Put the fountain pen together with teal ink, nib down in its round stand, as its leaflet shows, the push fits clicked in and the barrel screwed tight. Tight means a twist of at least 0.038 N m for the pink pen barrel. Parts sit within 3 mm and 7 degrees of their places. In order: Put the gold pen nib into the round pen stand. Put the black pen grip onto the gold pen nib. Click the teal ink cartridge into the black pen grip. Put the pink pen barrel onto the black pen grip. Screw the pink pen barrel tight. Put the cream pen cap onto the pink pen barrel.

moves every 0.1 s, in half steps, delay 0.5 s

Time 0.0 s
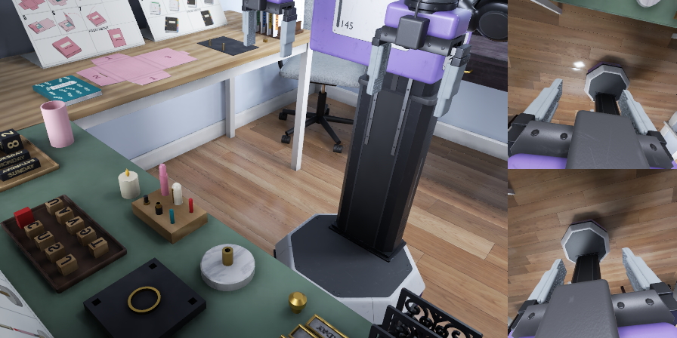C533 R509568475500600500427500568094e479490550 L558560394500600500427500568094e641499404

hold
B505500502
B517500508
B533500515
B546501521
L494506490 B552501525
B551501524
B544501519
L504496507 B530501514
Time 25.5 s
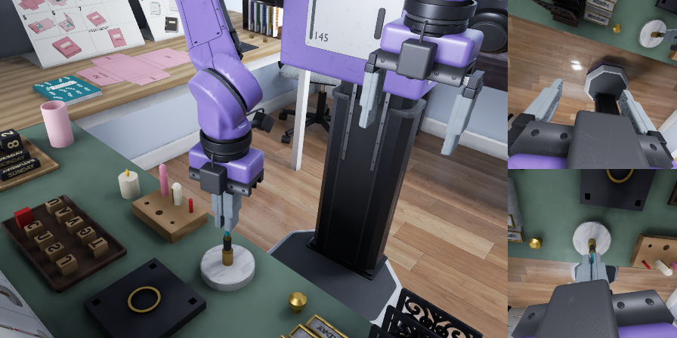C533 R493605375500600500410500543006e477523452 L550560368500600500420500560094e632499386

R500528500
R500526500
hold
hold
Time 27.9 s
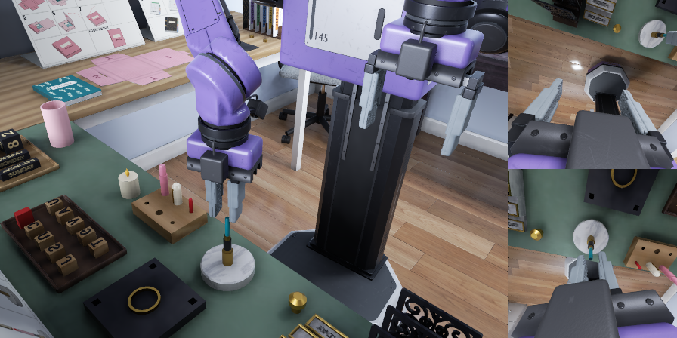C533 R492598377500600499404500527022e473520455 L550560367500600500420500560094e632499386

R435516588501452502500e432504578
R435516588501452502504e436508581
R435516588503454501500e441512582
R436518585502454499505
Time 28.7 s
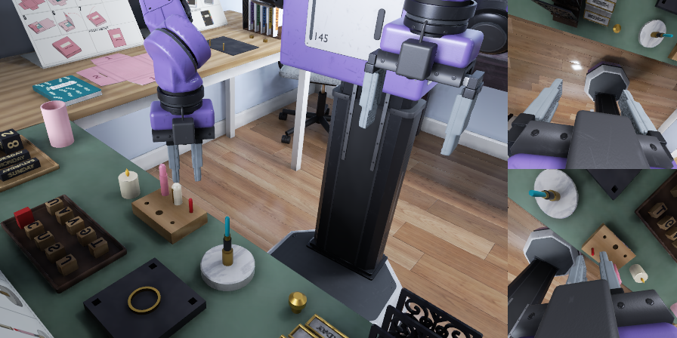C533 R474600400500600499402500478029e453518475 L550560368500600500420500560094e632499386

R480506530503484501500e487512530
R490504515
hold
hold
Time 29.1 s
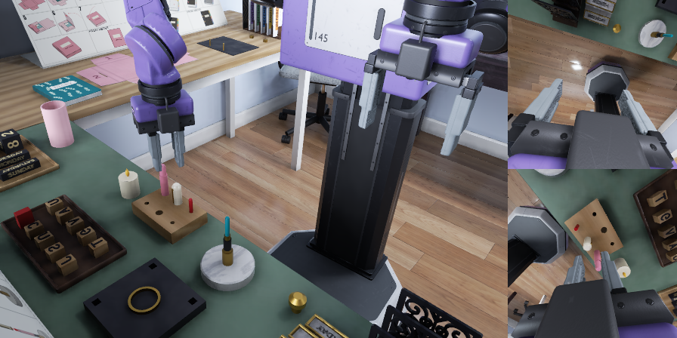C533 R463603413500600499411500455030e444520489 L550560368500600500420500561094e632499386

R500500500500500500500
hold
R500506500
R500520500
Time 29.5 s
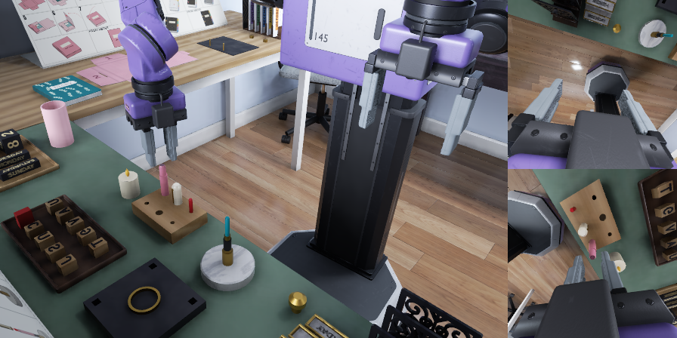C533 R460604418500600500415500447030e441522495 L550560368500600500420500560094e632499386

R500538500500500500497
R500554500
R500560500
R500554500
R500540500
R500524500
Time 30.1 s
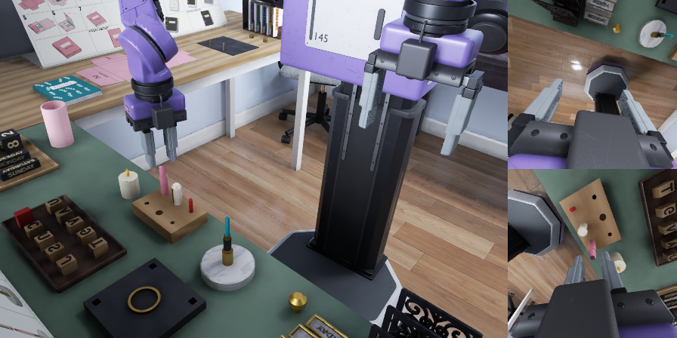C533 R460605418500600500415500447030e441523495 L550560368500600500420500560094e632499386

R502510499
hold
hold
hold
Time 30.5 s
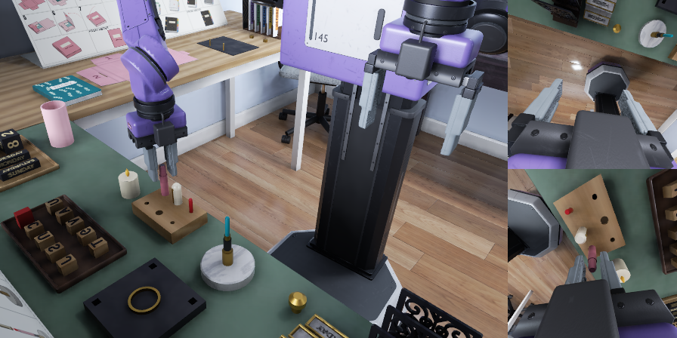C533 R460614418500600500415500447027e441526492 L550560367500600500420500561094e632499386

R500500500500500500473
hold
hold
hold
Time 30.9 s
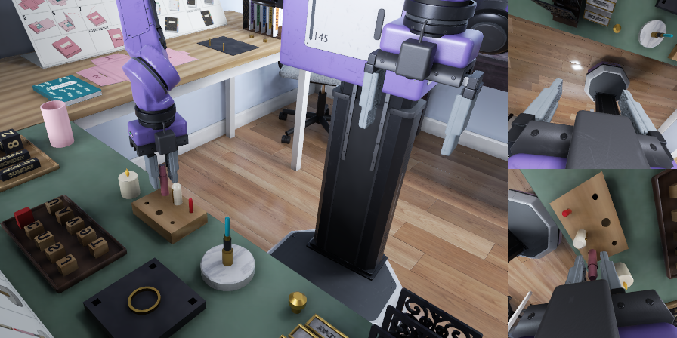C533 R460616418500600500415500447027e441527492 L550560368500600500420500560094e632499386

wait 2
R501482502e497496511 L492510502498504504497
R501462502500498500500e497488515 L482520506494508510500
R500436500500490500500e498480520 L469536511489516518492
R500422500500478500500 L460546514484522525484
R500406500500466500500 L452556516482526529500
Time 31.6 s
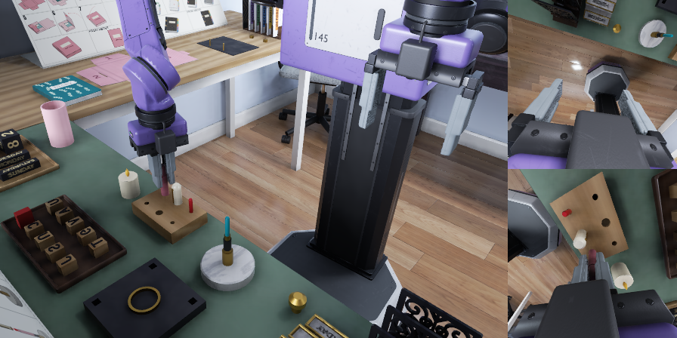C533 R460616418500600500415500447014e441527492 L550560368500600500420500560094e632499386

R500400500500458500500 L447560517480528533493
R502400496500454500500 L443564517480530533500
R508404491500452500500e507472505 L442564520481530534492
R516418479502450499500e510478490 L442562520481530534500
